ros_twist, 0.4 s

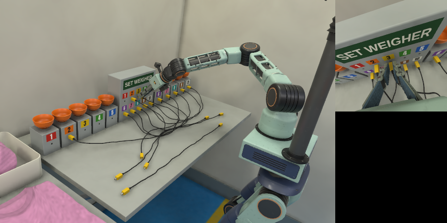R 714 -4 955, 70 0 -72, -1 -100 -1, 13. Camera -142 1078 1518, 49 -76 -42, -81 -58 11

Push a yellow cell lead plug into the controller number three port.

twist: {linear: {x: 0.024, y: -0.001, z: 0.000}, angular: {x: 0.00, y: -0.02, z: 0.00}}
gripper: {position: 0.000}
